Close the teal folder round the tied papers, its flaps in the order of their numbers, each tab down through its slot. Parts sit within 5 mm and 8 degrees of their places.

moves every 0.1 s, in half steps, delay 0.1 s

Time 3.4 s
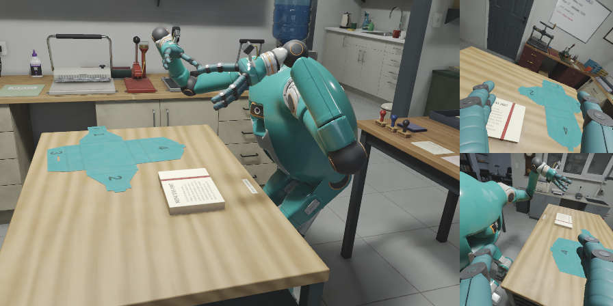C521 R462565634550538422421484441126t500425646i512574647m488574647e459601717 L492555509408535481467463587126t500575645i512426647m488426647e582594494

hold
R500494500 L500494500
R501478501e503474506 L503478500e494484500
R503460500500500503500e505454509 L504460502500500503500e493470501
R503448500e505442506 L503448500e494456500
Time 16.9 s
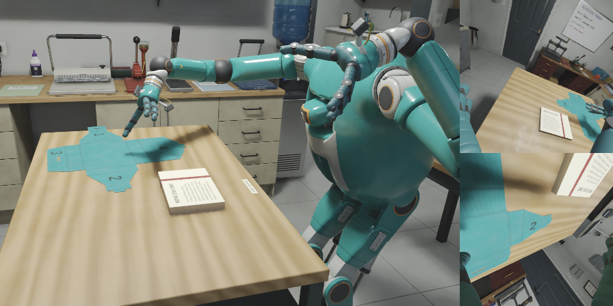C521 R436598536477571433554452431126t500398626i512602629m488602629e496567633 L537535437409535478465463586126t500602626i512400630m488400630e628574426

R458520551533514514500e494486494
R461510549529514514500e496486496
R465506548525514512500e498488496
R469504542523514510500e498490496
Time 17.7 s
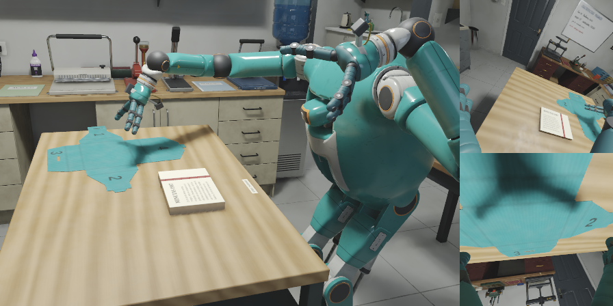C521 R421602556454584471544492410126t500398626i512602629m488602629e494562631 L537535437409535478465463586126t500602626i512400630m488400630e628574426

R489498513506506504500
R493500508504504502500
hold
hold
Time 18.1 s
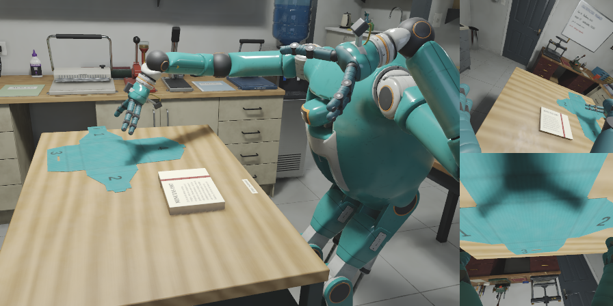C521 R419602559452584475541496409126t500398626i512602629m488602629e494561630 L537535437409535478465463586126t500602626i512400630m488400630e628574426

R502504500t500503503i500496502m500496502 L475522520495520488500t500497503i500504502m500504502
R500508500t500502502i500498501m500498501 L449544541492542473500t500488510i500513508m500513508
R498512500t500508506i500494504m500494504 L441552548490550469500t500488510i500513508m500513508
R500512500t500502501i500498501m500498501 L441552550488552471500t500488510i500507505m500507505
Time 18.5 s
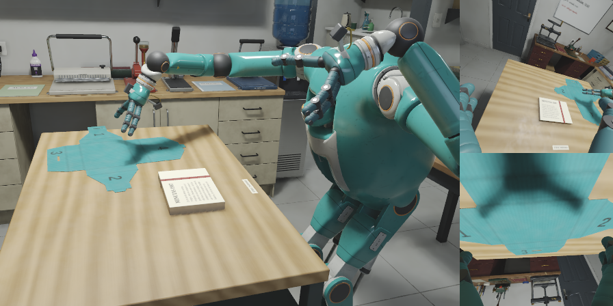C521 R419603558452584475541496409126t500401628i512598631m488598631e494562630 L528543445413548498482472594126t500593633i512410636m488410636e626569424

R502510500t500507505i500494505m500494505 L441554550486554473500t500495503i500504502m500504502
R500510500t500499500i500501500m500501500 L443554548486552475500t500498501i500503502m500503502
R500510500i500501499m500501499 L447554545485550481500t500495502i500504502m500504502e462448493
R500508500 L451552539485548483500t500488507i500509505m500509505e454458495
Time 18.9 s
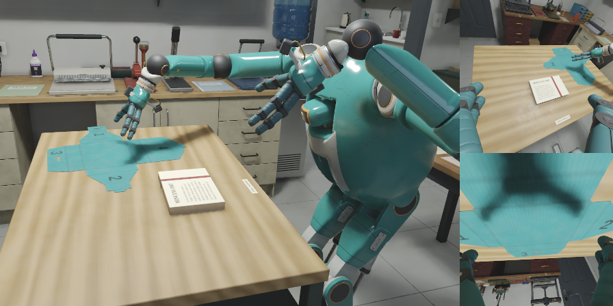C521 R420605558452584475541496409126t500405631i512596633m488596633e495563631 L517554455425563520511482598126t500588637i512414639m488414639e621560422

R500508500 L453552537485546485500t500502499i500499500m500499500e438470498
R500508500 L453552537485546487500t500497502i500505503m500505503e420500501
R500508500 L449558541483548487500t500505497i500497498m500497498
R500512500 L445568544481550487500t500502499
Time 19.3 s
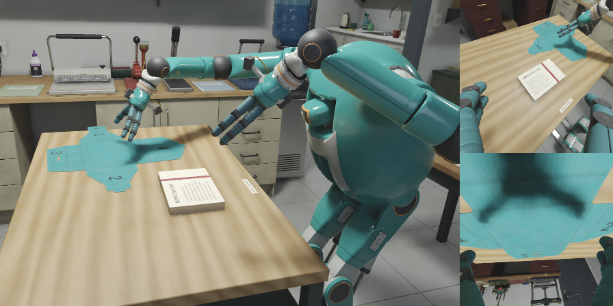C521 R420607559452584475541496409126t500403630i512597632m488597632e495563631 L507566463443574536543490590126t500584640i512418641m488418641e608554422

R498510500 L443572548479552489500
R498510502 L445574550477554488500i500498499m500498499
R500510502 L445576548475552488500
R500510500 L445580548475550488500
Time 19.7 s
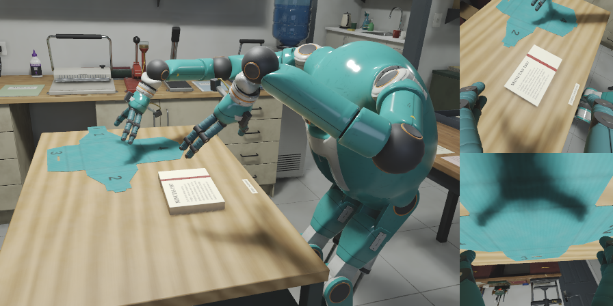C521 R419609559452584475541496409126t500403630i512597632m488597632e495565631 L494584475470586540577497563126t500586638i512415639m488415639e577564430

R500510500 L445582548475550490500
R500510500 L445582550472550492500
R500508500 L453568543476540492500
R500504500 L474536522488520497500
